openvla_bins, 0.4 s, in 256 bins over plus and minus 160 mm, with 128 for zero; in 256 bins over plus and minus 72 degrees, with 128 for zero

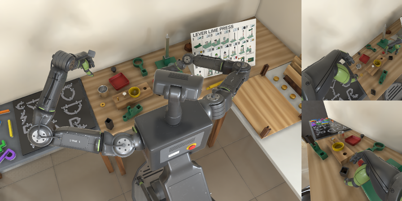R 65 -99 1569, -28 89 37, -88 -39 27, 58, tips 15 10 124, 24 84 125, 6 84 125, -10 40 66, -21 39 60. L -271 -139 1183, 28 50 82, 15 82 -55, 37, tips 15 -21 125, 23 -73 125, 6 -73 125, -10 -40 66, -21 -39 59. Base. Camera 1309, -3 -56 -83

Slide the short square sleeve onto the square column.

126 138 132 127 129 128 129 128 132 128 128 124 128 128 124 128 128 128 128 128 128 128 128 128 128 128 128 128 97 128 128 128 128 128 128 128 128 128 128 128 128 128 128 128 128 128 128
